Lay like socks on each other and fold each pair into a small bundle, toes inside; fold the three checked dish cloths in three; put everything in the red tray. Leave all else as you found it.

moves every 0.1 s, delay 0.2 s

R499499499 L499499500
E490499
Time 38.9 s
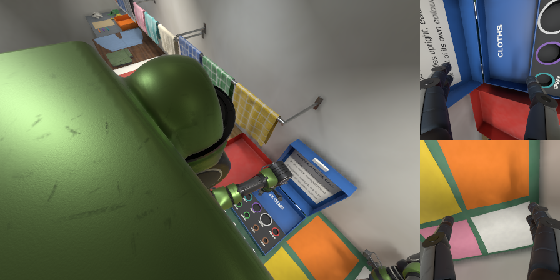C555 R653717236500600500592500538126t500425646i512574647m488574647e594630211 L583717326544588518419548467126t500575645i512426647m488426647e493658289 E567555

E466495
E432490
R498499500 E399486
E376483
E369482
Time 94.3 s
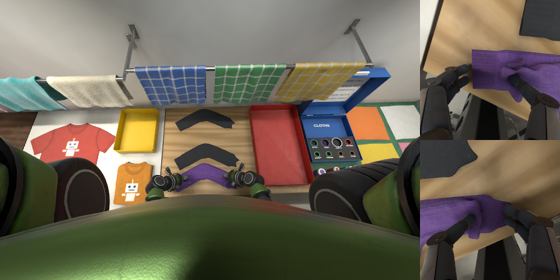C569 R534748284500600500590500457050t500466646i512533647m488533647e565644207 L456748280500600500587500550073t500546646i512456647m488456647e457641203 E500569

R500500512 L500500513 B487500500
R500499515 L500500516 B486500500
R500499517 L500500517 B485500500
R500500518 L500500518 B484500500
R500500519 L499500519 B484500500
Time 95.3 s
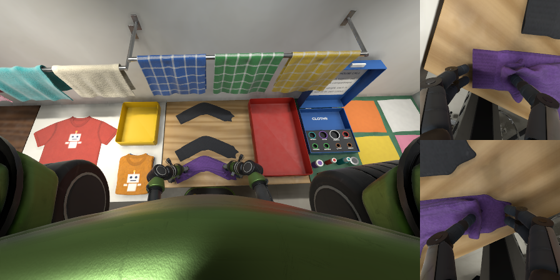C569 R535748297500600500590500457050t500466646i512533647m488533647e561648216 L456748293500600500587500550072t500545646i512456647m488456647e451646212 E500569

R500500511 L500499511t500499499 B491500500
R500500509 L500500509 B493500500
R500500507 L500501506 B495500500
L500500504t500501500
Lt500501501
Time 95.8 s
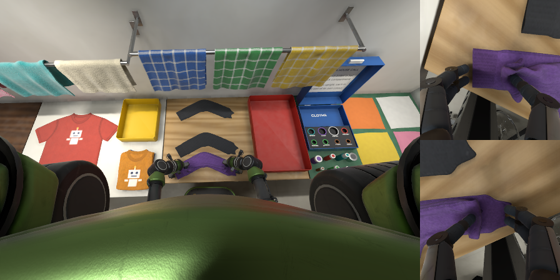C569 R535748303500600500590500457050t500466646i512533647m488533647e560650221 L456748299500600500587500550072t500545645i512456647m488456647e450648217 E500569

hold
hold
L500500500
hold
hold
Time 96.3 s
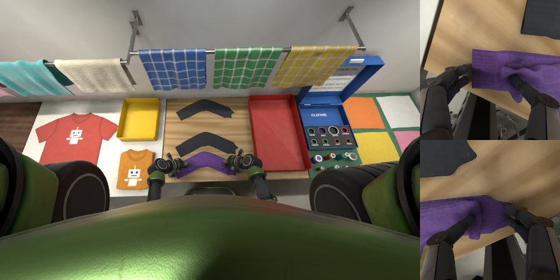C569 R535748303500600500590500457050t500466646i512533647m488533647e560650221 L456748299500600500587500550073t500546646i512456647m488456647e450648217 E500569

R499500500t500502500i500498500m500498500 L501500500t500498500i500502500m500503500
R498500501t500504499i500497499m500497499 L502500501t500497500m500502500
R497500501t500503500i500496500m500496500 L504500502t500491500i500507500m500507500
R497500501t500504499i500496499m500496499 L504500502t500495500i500505500m500505500
R497500501t500509499i500493499m500493499 L504500502t500495500i500505500m500505500
Rt500505500i500495500m500495500 L503500502t500495500i500505500m500505500
R497499501t500500501i500500501m500499500 L503499502t500495500i500505500m500505500
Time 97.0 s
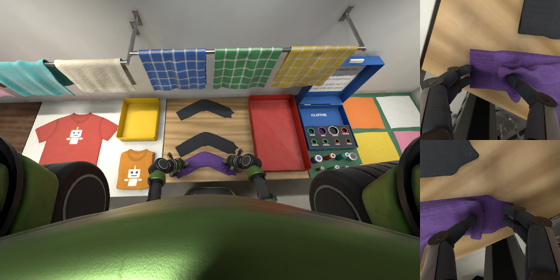C569 R534748304500600500591500457043t500469645i512529647m488529647e560650222 L457748300500600500587500550062t500540646i512461647m488461647e449648217 E500569

R497499501t500503500i500497500m500497500 L504499502t500495500i500505500m500505500
R497500501t500503500i500497500 L504500502t500495500i500505500m500505500
R497500501t500504499i500496499 L504500502t500495500i500505500m500505500
R497500501t500502500i500498500m500498500 L503500502t500495500i500505500m500505500
Rt500502500i500498500 L503500501t500494500i500505500m500505500
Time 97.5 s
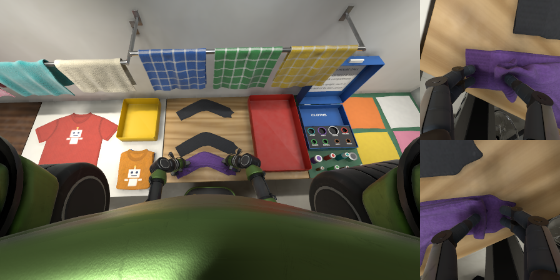C569 R533748304500600500590500457032t500475645i512524646m488524646e560650223 L459748301500600500587500550050t500534646i512467647m488467647e448648218 E500569

R498500501t500507498i500495499m500495499 L504500501t500494500i500505500m500505500
R497500501t500504500i500496500m500496500 L504500501t500494500i500505500m500505500
R497500501t500503501i500496501 L504500502t500494500i500505500m500505500
R497500501t500501502i500497501m500497501 L503500502t500494500i500505500m500505500
R497500501t500503501i500496501m500497501 L504500502t500494500i500505500m500505500
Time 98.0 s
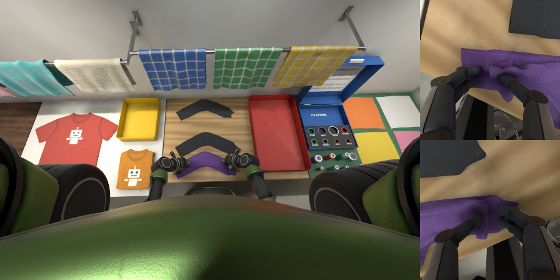C569 R531748305500600500590500457021t500481644i512519646m488520646e561650223 L460748301500600500587500550035t500526646i512474647m488474647e446649218 E500569

R497500501t500505500i500495500m500496500 L504500502t500494500i500505500m500505500
R497499501i500495500m500495500 L504500502t500494500i500505500m500505500
R497499501t500504499i500497499m500497499 L503499502t500494500i500505500m500505500
R497499501t500508497i500493498m500493498 L503499502t500495500i500505500m500505500
R497500501t500505500i500495500m500495500 L504499502t500494500i500506500m500505500
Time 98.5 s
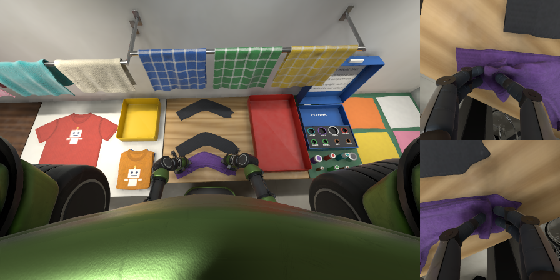C569 R530748305500600500590500457012t500485645i512514647m488515647e561651224 L462748302500600500587500550019t500517646i512481647m488481647e445649219 E500569

R498500501m500497501 L504500502t500494500i500506500m500505500
R498500501t500501502i500497501m500497501 L504500502t500494500i500506500m500505500
Rt500503500i500495500m500496500 Lt500493500i500506500m500505500
R499500501t500505500i500495500m500495500 Lt500493500i500506500m500506500
Rt500505500i500494500m500495500 Lt500493499i500507499m500506500
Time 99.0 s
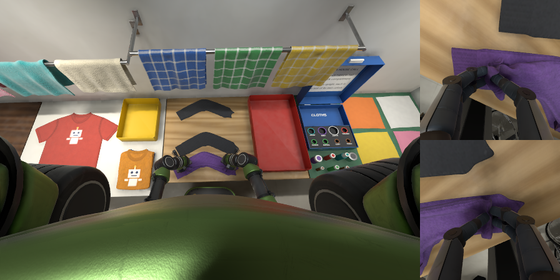C569 R529748306500600500590500457001t500491645i512508647m488510647e562651225 L463748303500600500587500550004t500510646i512489647m488488647e444649220 E500569

Rt500506500i500494500m500494500 Lt500497498i500508498m500507499
Rt500501499i500494499m500493499 Li500506498m500508499
Rt500507497i500493497m500494498 Li500504499m500509499
Rt500515493i500487494m500489495 Lt500490496i500507497m500506497
Rt500521489i500484491m500485492 Lt500483493i500512495m500510495
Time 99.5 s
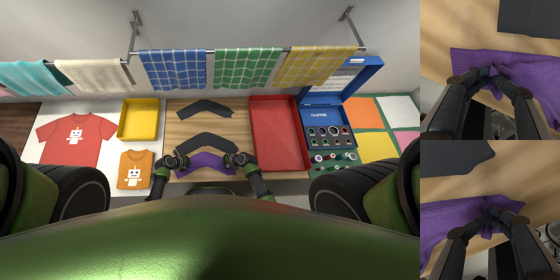C569 R529748306500600500590500457000t500492647i512505649m488506648e562651225 L464748304500600500587500550000t500509647i512492648m488492648e444649220 E500569

Rt500522489i500483491 Lt500478489i500516492m500514492
Rm500485492 Lt500478489i500517492m500515492
Li500516492
hold
R500496500 L500496500
R499490501 L500490502
R499484503 L501484503
R499481504 L501482504
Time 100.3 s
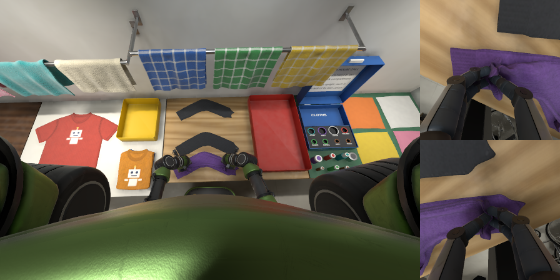C569 R529748306500600500591500457000t500493646i512504648m488505647e562651225 L464747304500600500587500550000t500507647i512493647m488493647e444649220 E500569

R499481504 L501481504
R500481504 L501481504
R499481504 L501481503
R499481504 L501481504
R499481504 L501481504
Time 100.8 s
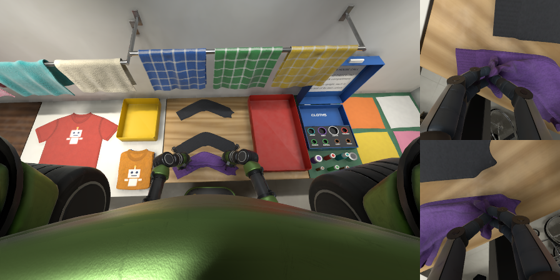C569 R528740308500600500590500457000t500493646i512504648m488505647e562650224 L464739306500600500587500550000t500507647i512493647m488494647e444649218 E500569

R499482504 L501481504
R499485503 L500486503
L500491502
hold
L500499500
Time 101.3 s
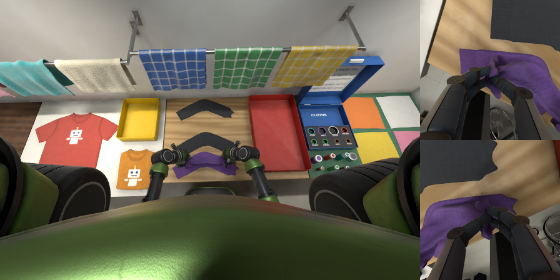C569 R528732310500600500590500457000t500493646i512504648m488505647e562650223 L464732307500600500587500550000t500507647i512493647m488494647e444648217 E500569

hold
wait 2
R501505499 L500503498
R501511497 L499507497
R501515496 L499510496
R501516495 L499510496
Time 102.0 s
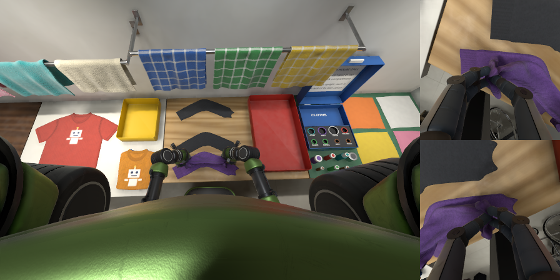C569 R528733310500600500590500457000t500493646i512504648m488505647e562650223 L464732307500600500587500550000t500507647i512493647m488494647e444648217 E500569

R501516496 L499510496
R500516496 L499510497
R498513499 L503509500
R495509500 L508507503
R493506502 L512506505
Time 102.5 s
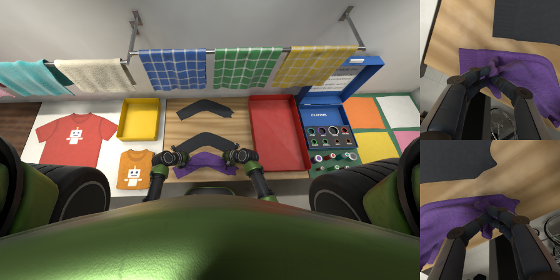C569 R528740308500600500590500457000t500493646i512504648m488505647e562650223 L464737306500600500587500550000t500507647i512493647m488493647e444648217 E500569

R492504503 L512506505
R492504503 L512506506
R492505503 L512506507
R492505503 L512506506
R492505503 L513507506
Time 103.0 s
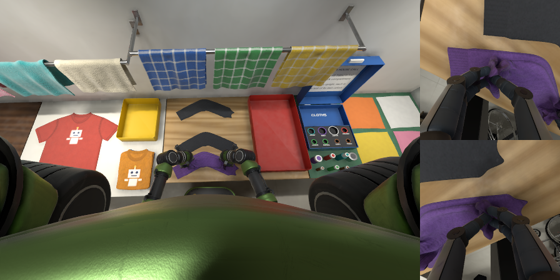C569 R525743309500600500590500457000t500493646i512504648m488505647e563651226 L469740308500600500587500550000t500507647i512493647m488493647e442649221 E500569

R492505503 L513508506
R491505503 L513509507
R490505503 L513509506
R490505503 L513509507
R490505503 L514510506
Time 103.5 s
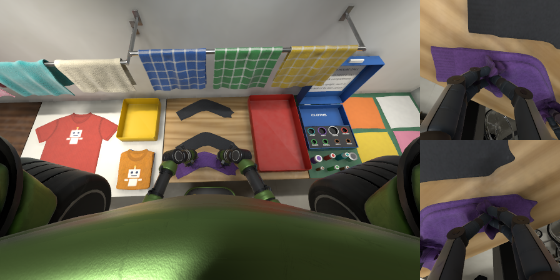C569 R522745311500600500590500457000t500493646i512504648m488505647e563652230 L474743311499600500587501550000t500507647i512493647m488493647e440651226 E500569

R491505503 L513510506
R494504502 L509507504
hold
hold
hold
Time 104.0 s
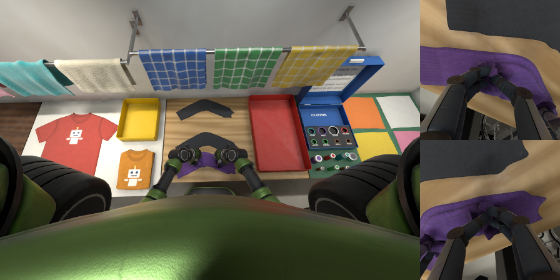C569 R518747312500600500590500457000t500493646i512504648m488505647e562652233 L479747313499600500587501550000t500507647i512493647m488493647e440652231 E500569

hold
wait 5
Rt500520490
R501500499t500514493i500489494m500490495 L499500499t500486492i500511495m500510495
R502500498t500506497i500497497m500496498 L497500498t500495496i500504497m500504497
R504500498501500501500t500494499i500507499m500507499 L496500497501500499500t500506499i500495499m500494499
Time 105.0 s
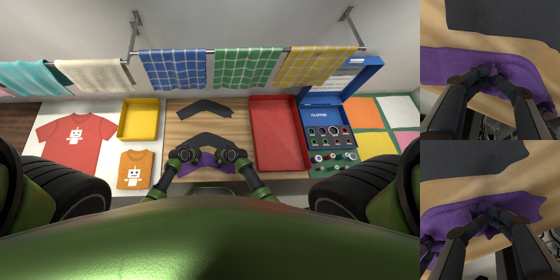C569 R518747312500600500590500457000t500493646i512504648m488505647e562653233 L479747314500600500587500550000t500507647i512493647m488493647e440652232 E500569

R504499497t500498499i500503499m500502499 L496500497t500503500i500498500m500497500
R505499497t500490499i500510499m500510499 L496500497t500510500i500491500m500490500
R504499497500500501500t500495500i500505500m500504500 L495500496500500499500t500506500i500495500m500495500
R504500498t500492500i500508500m500508500 L495500496t500508500i500492500m500492500
R504500498500500501500 L495500496501500499500t500503500i500496500m500496500
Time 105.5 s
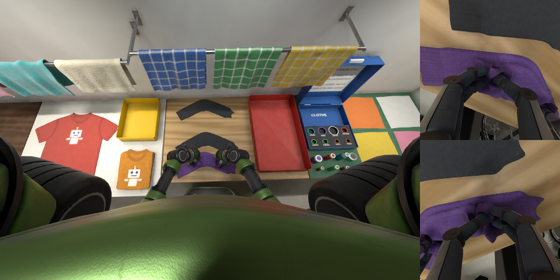C569 R520747311499600501591501458006t500488645i512511646m488511646e563652232 L478747313501600501587499550009t500513646i512488646m488488646e440652230 E500569

R504500498501500501500t500495500i500506500m500506500 L496499497501500499500t500505500i500494500m500494500
R504500497t500496500m500505500 L496499497t500504500
R504500497501500501500t500496500i500505500m500505500 L496499497501500499500t500506500i500495500m500495500
R504500498t500495500i500505500m500504500 L496500497
R504499498500500501500m500504500 L495500497501501499500t500505500i500495500m500495500
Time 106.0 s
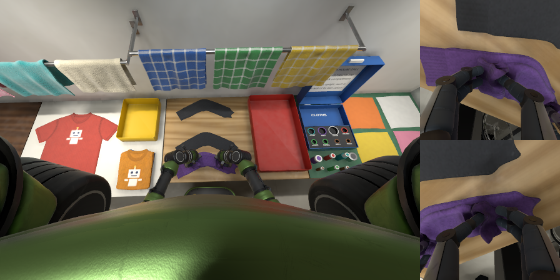C569 R521747311498600501590503457021t500480645i512518646m488519646e562652230 L476747311502600501586498550024t500521646i512480646m488480646e440651228 E500569

R504499498500500501500t500495500i500504500m500504500 L495500497m500496500
R504500497i500504500m500504500 L495500497500500499500t500505500i500495500m500495500
R504500497501500501500t500496500i500505500m500505500 L496500496500500499500i500496500m500496500
R505500497501500501500t500497500 L496500497t500505500i500495500m500495500
L496500497501500499500t500503500
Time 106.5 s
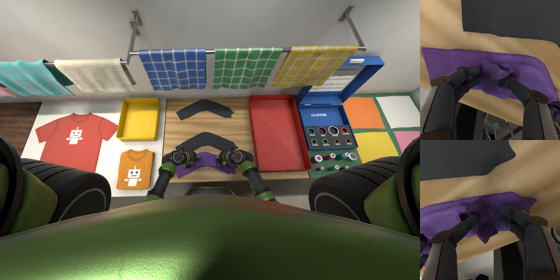C569 R523747310496600501590504457033t500474645i512525646m488525646e562652229 L474747310504600502587496550037t500528646i512474646m488474646e441651226 E500569

R503500498 L497500498
hold
hold
hold
R499499500500500501500 L501499500500500499500
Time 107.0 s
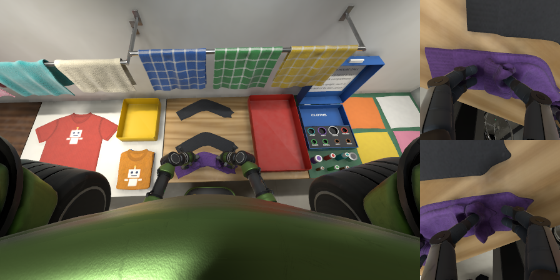C569 R524747309495600502590505457039t500472645i512528647m488528646e562651227 L473747310505600503587494550045t500531646i512470646m488470646e442651225 E500569

R495496500502499504500 L504495501502500496500
R490492500504498508500 L508491501504500493500
R486489499505498511500 L511489502505500490500
R485489499505498512500 L512489502506500489500
R487491500505498512500 L511492503506500489500
R489495502505498511500 L510495503506500489500
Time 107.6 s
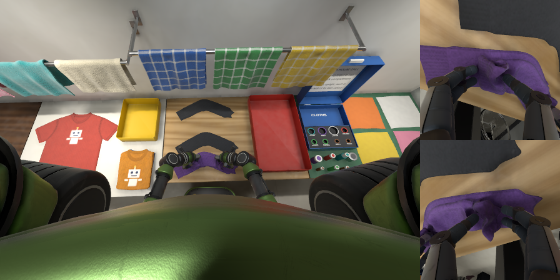C569 R521745309486599506590515459039t500472645i512528647m488528646e562651226 L475744310513599507586485549045t500531646i512470646m488470646e442650223 E500569

R490498502505498511500 L509498504506500490500
R491500502505498510500 L509499504506500490500
R494504502503499508500 L506503503
R497507501 L503507501
R499507500 L501507500
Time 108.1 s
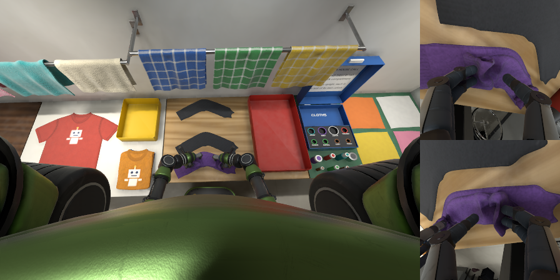C569 R516743310470595513587532464039t500472645i512528647m488528646e561651225 L480743312528595516582468547045t500531646i512470646m488470646e443650222 E500569

R500504499500500500500
hold
R500500499
hold
hold
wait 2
